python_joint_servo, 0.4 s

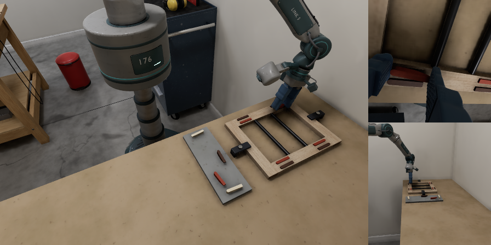R joints -35 79 56 -14 59 -125, 592 328 44, -6 -30 -95, -18 -93 31, 51. Torso joints 408. Base. Camera 892 -312 628, -57 37 -73, 58 81 -5
arm.servo_j([-0.610, 1.384, 0.971, -0.251, 1.025, -2.186])
arm.gripper.move(0.051)
torso.move(0.408)
base.move(0.000, 0.000, 0.000)

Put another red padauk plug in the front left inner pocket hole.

arm.servo_j([-0.566, 1.310, 1.152, -0.149, 0.781, -2.275])
arm.gripper.move(0.042)
